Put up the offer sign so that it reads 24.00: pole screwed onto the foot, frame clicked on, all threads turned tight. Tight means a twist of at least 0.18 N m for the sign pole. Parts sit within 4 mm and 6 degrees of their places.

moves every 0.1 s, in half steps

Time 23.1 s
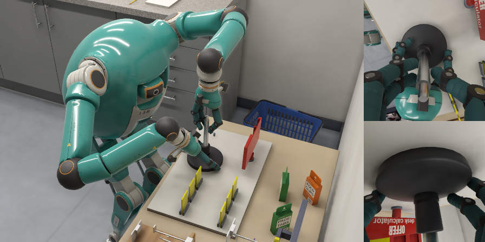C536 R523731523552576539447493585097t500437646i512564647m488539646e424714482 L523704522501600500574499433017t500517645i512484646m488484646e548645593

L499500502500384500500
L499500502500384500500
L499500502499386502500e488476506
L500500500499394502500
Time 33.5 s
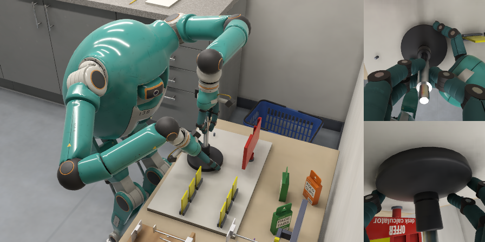C536 R523731523552576539447493585097t500437646i512564647m488539646e425714482 L523704522501600500440500420005t500514645i512493646m488492646e551653591

L497500501500616500500e504512497
L497500501500616500500
L499500502500616500500
L499500502500614500500
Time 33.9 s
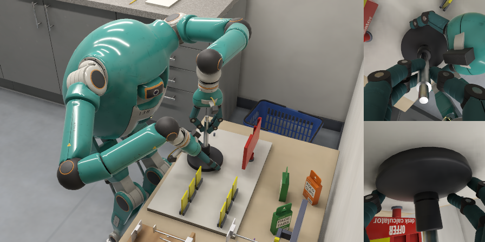C536 R523731523552576539447493585097t500437646i512564647m488539646e424714482 L523704522500600500400500494004t500514645i512493646m488492646e551656591

L499500502500616500500
L499500502500616500500t500491497i500508497m500508497
L499500502500616500500
L501500503500616500500e503506499
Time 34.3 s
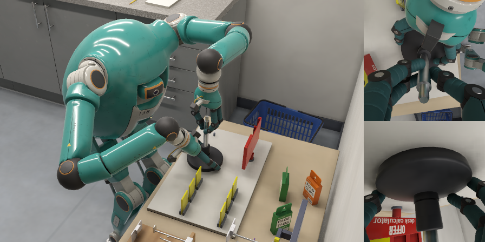C536 R523731523552576539447493585097t500437646i512564647m488539646e424714482 L523704522500600500423500564005t500514645i512493646m488492646e552659590

L501500503500616500500t500491496i500508496
L502500501500616500500
L502500501500608500500i500509496
L502500501500568500500
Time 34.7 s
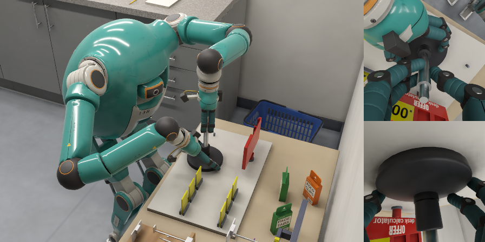C536 R523731523552576539447493585097t500437646i512564647m488539646e424714482 L523704522500600500507500600005t500514645i512493646m488492646e552660590

L502500501500526500500
hold
hold
L502500501501494498500t500493497i500506497m500506497
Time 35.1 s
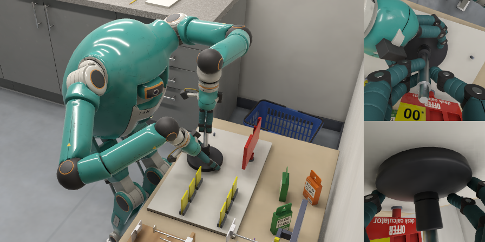C536 R523731523552576539447493585097t500437646i512564647m488539646e424714482 L523704522500600500518500598005t500514645i512493646m488492646e552661590

L502500501501484498500t500498499i500502499m500502499
L502500501500448500500t500501500i500499500m500499500
L502500501500410500500t500502500i500498500m500498500
L502500501500392500500t500503500i500496500m500497500
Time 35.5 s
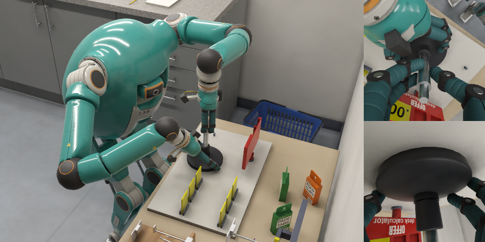C536 R522731523552576539447493585097t500437646i512564647m488539646e424714482 L523704522500600500482500598008t500516645i512492646m488489647e552660590

L502500501500388500500t500504500i500496500m500497500
L500500500500388500500t500502500i500496500e500484504
L500500500500388500500t500499500
L500498500500388500500
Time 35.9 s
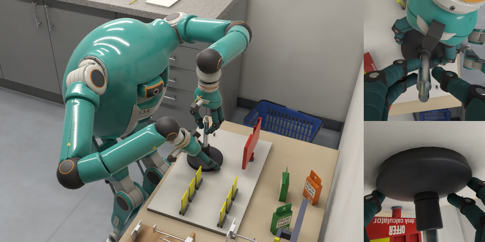C536 R523731523552576539447493585097t500438646i512564647m488539646e424713483 L523704522500600500415500553014t500518645i512488646m488486647e552657590

L498500499500388500500i500496500m500498500
L498500499500390500500m500497500
L500500500500390500500t500501500
L500500500500390500500
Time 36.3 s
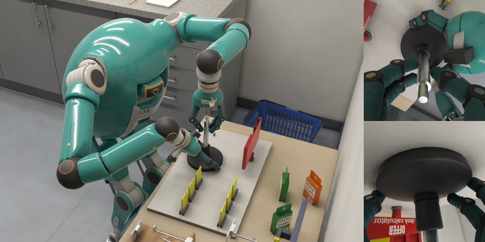C536 R523731523552576539447493585097t500438646i512564647m488539646e424713483 L523704522500600500403500474016t500517645i512484646m488484647e551655591

L501500498500388500500e496484505
L501500498500388500500
L500500500500390500500
L500496500500390500500
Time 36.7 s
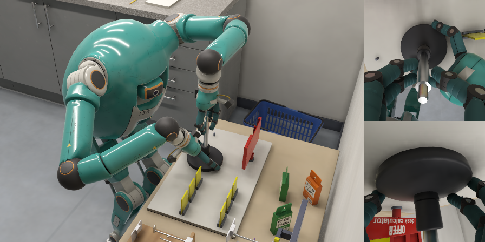C536 R523731523552576539447493585097t500438646i512564647m488539646e425714482 L523704522500600500454500411017t500518645i512484646m488483647e550652591

L502500501500388500500
L503500499500388500500
L500500500500390500500
L500500500500390500500e492476507
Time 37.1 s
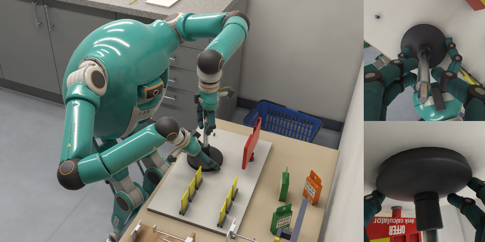C536 R523731523552576539447493585097t500438646i512564647m488539646e425714482 L523704522500600500534500406017t500518645i512484646m488483647e549649592

L499500502500390500500
L501500503500390500500
L502500501500388500500
L500500500500388500500
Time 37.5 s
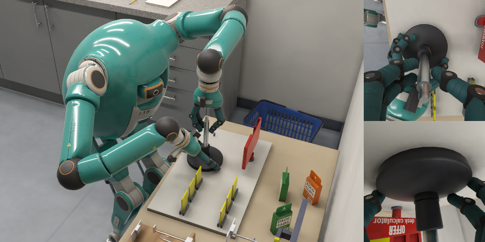C536 R523731523552576539447493585097t500438646i512564647m488539646e425714482 L523704522500600500592499461017t500518645i512484646m488483647e547644593

L499500502502390501500
L499500502502390501500
L500500500500396500500
L500500500500434500500
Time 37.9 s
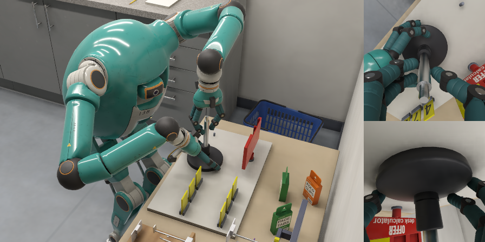C536 R523731523552576539447493585097t500438646i512564647m488539646e425714482 L523704522500600500595500531017t500518645i512484646m488483647e545640594

hold
L500500500500496500500
L500500500
hold
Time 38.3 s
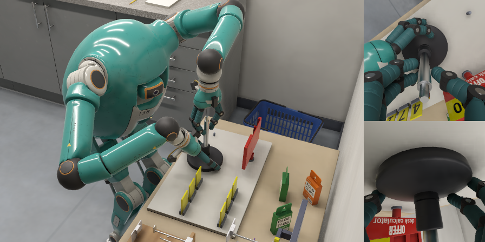C536 R523731523552576539447493585097t500438646i512564647m488539646e425714482 L523704522500600500587500549017t500518645i512484646m488483647e545639594

Lt500497500i500504500m500504500
Lt500496500m500505500
Lt500496500i500504500m500505500
Lt500501500i500504500m500505500
Li500504500m500505500
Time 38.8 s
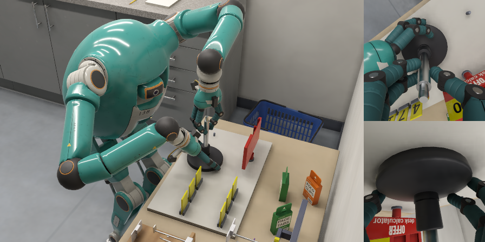C536 R523731523552576539447493585097t500438646i512564647m488539646e425714482 L523704522500600500587500549010t500516645i512488646m488489647e545639594

Li500504500m500505500
Li500505500m500503500
Li500505500m500500499
Lt500495498i500504498m500505497
Lt500483493i500511494m500514494
Lt500479490i500515492m500518492
hold
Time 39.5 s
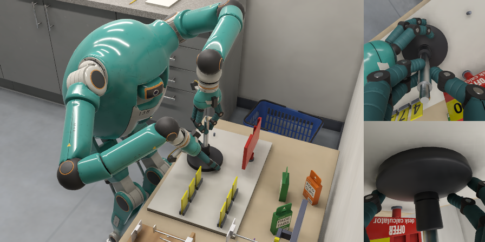C536 R523731523552576539447493585097t500438646i512564647m488539646e425714482 L523704522500600500587500549004t500514644i512493646m488493646e545640594

L502498501500508500500t500480491i500515493m500517492
L500498500500546500500t500480490i500515492
L500498500500586500500i500516492m500518491
L500498500500606500500t500480490
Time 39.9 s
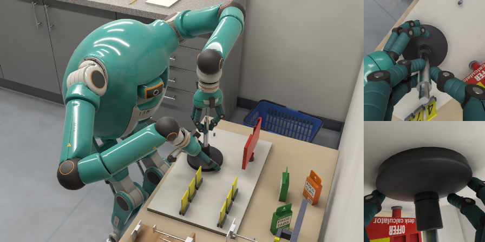C536 R523731523552576539447493585097t500438646i512564647m488539646e425714482 L523705522500600500598500518004t500514644i512494646m488493646e546642594

L500498500498610499500t500479489m500519490
L501498498498612499500t500478489i500517491e508514497
L501498498500612500500m500520490
L498498499500610500500t500478488
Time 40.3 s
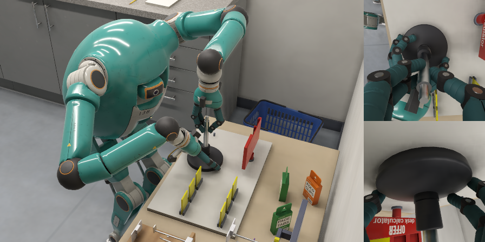C536 R523731523552576539447493585097t500438646i512564647m488539646e425714482 L523705522500600500586500449003t500513644i512494646m488493646e548646593

L498498499500610500500t500476487i500519490m500522489
L498498499500610500500t500474485i500520489m500523487
L498498499500610500500
L498498499498610499500
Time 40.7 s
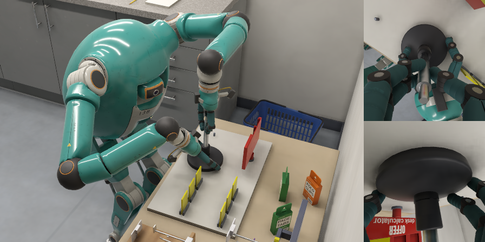C536 R523731523552576539447493585097t500438646i512564647m488539646e425714482 L523705522500600500511500401003t500513644i512494646m488493646e550650592

L497498501498610499500e504508500
L497498501500610500500
L497498501500610500500
L497498501499612502500
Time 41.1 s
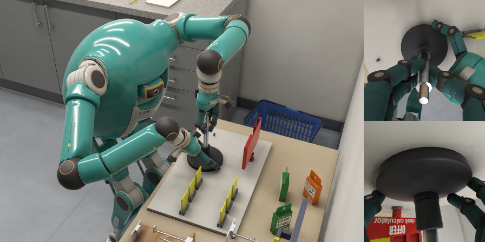C536 R523731523552576539447493585097t500438646i512564647m488539646e424714482 L523705522500600500443500418003t500513644i512494646m488493646e551653591

L497498501500612500500
L497498501500610500500
L499498502500610500500
L498500504499610502500
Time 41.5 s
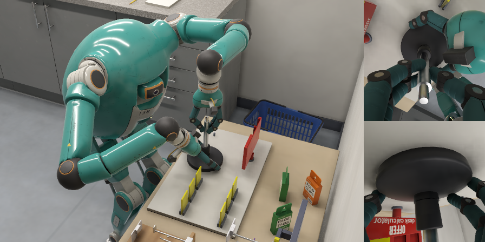C536 R523731523552576539447493585097t500438646i512564647m488539646e424714482 L523705522500600500400500497003t500513644i512494646m488493646e551656590

L498500504499606502500
L499500502500590500500
L499500502500572500500e500502500
L501500503500560500500
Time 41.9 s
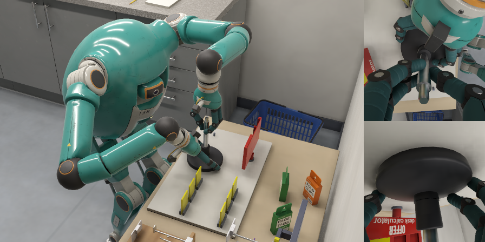C536 R523731523552576539447493585097t500438646i512564647m488539646e424714482 L523705522500600500420500559003t500513644i512494645m488493646e552658590

L501500503500560500500
L501500503500560500500
L501500503500560500500
L501500503500558500500
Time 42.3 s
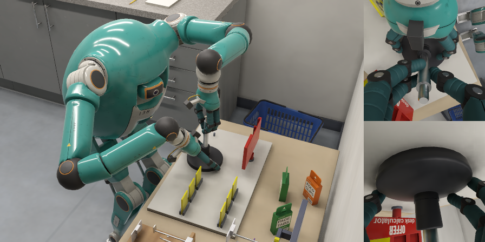C536 R523731523552576539447493585097t500438646i512565647m488539646e424714482 L523705522501600499453501588003t500513644i512494646m488494646e552659590

L501502503502556501500
L502502501502536501500
Lm500521489
R501502503498498499500 L499500502
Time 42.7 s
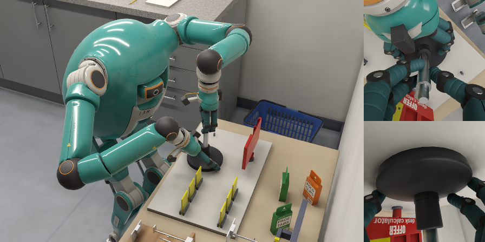C536 R523731523552576539448493585097t500438646i512565647m488539646e424714482 L523705522501600500477500597002t500513644i512493646m488495646e552660590

hold
Rt500517502i500490502m500490499 Lt500480490i500517492m500516492
Rt500506501i500497501m500496500 Lt500493498i500506498m500505498
Rt500499500i500501500m500501500 L500498500499498502500t500501500i500499500m500499500
Rt500498500i500502500m500502500 Lt500502500i500498500m500498500
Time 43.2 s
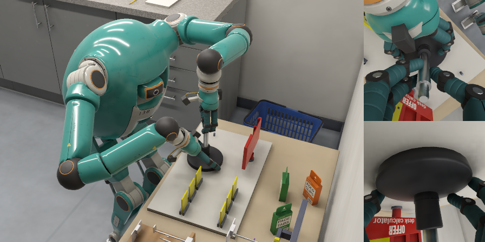C536 R523731524552576539447493585100t500436645i512566647m488539646e424714482 L523705523500600499476501597006t500515645i512491646m488494646e552660590

Rt500497500i500503500m500504500 Lt500503500i500497500m500497500
Rt500496500i500504500m500506500 Lt500504500i500496500m500496500
Rt500492499i500506500m500523500 L498498499500498500500t500513500i500484500m500480500
Rt500493500i500505500m500541497 L498490499500486500500t500517500i500476499m500476499
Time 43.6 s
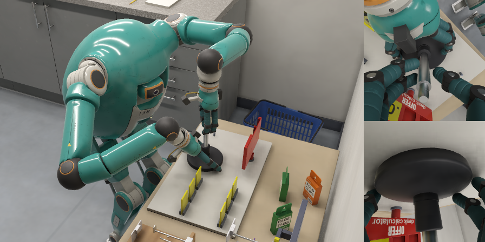C536 R523731524552576539447493585111t500431645i512571647m488547647e425714482 L523705523500600499475500597017t500520645i512485646m488488646e552660590

Rm500533498 L500480500500468500500t500512501i500483500m500477500
R498496499t500497500m500514499 L500460500500438500500t500505501i500492500m500490500
R499492497t500498500m500499501 L502444501502410501500m500498501
R495482496 L506438501502394501500
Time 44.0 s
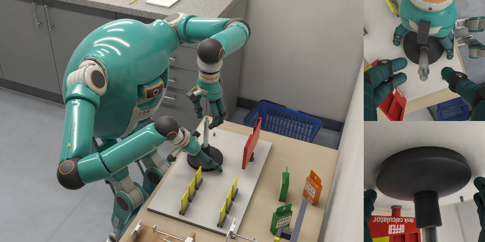C536 R522730523552576539447494584126t500425645i512574647m488576646e424714482 L523695522500600500429500571046t500532646i512469646m488468647e550655590

R492472494 L513446500500388500500
R482462491497502501500 L524460501502384501500m500501500
R473456487496502503500 L536476500502384501500e497472512
R459452478496504503500 L543488499502386501500
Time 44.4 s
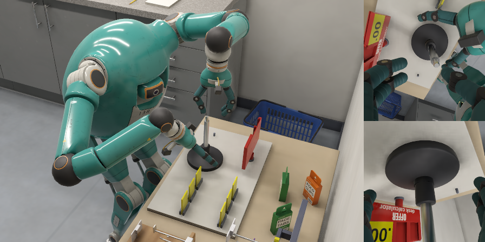C536 R518722521552577536448495585126t500424645i512574647m488575646e422708480 L529687522499600500400499493045t500532646i512469646m488469647e548648592

R448450470495504502500 L547496500504386502500
R440450469494504504500 L547508500504386502500
R438448468496504505500 L547516498504384502500
R440446469496504505500 L547522498504384502500
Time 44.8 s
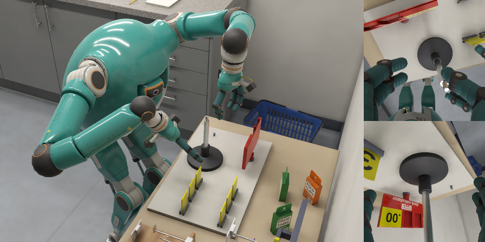C536 R504711514551580531451497587126t500424645i512574647m488575646e410698480 L539689522497600501441499420045t500532646i512469646m488469647e550647594

R441444469495504502500 L547526500504386500500
R452438475495504502500 L545528499506386501500
R465430481 L545528499506386501500
R479420488499502502500 L547528498506384501500
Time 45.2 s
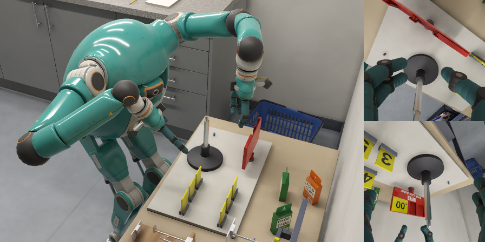C536 R495696509551581528453499588126t500424645i512574647m488575646e402689481 L549695522495600502522503402045t500532646i512469646m488469647e553649595

R488416492 L547528498507386499500
R491416496 L545528499507390499500
R493422497 L540526499507398499500
R495442497 L531518500504422500500
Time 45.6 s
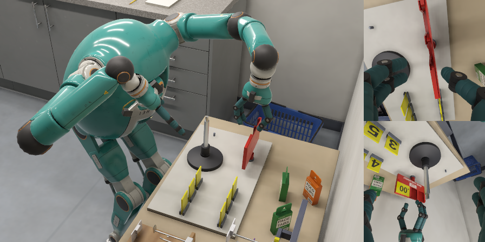C536 R493679508551582527454499589126t500424645i512574647m488575646e405678480 L559701522494600503584506446045t500532646i512469646m488469647e554652595

R497464496 L519512498504452500500
R499482497 L509506500503476499500
R500494500498500499500
hold
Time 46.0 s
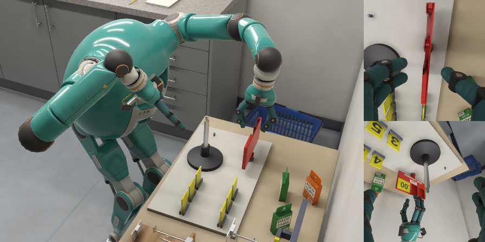C536 R493676508551582526454500589126t500424645i512574647m488575646e406675480 L560702522494600503592507461045t500532646i512469646m488469647e554653595

hold
L503508499t500495500i500504500m500504500
L503522499m500505500
L503540499t500495500i500504501m500505500
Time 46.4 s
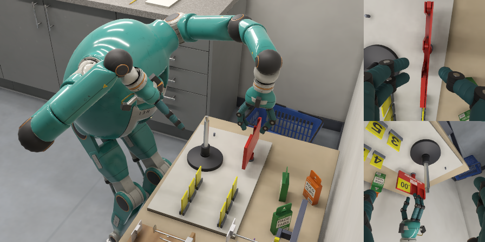C536 R493676508551582526454500589126t500424645i512574647m488575646e406675480 L560704522494600503591507460039t500528646i512472646m488472647e555653595

L503552499t500495500i500504501m500505500
L502560501t500495500i500505500m500505500e512518503
L502562501t500495500i500506500m500505500
L500552500t500495500i500506500m500505500
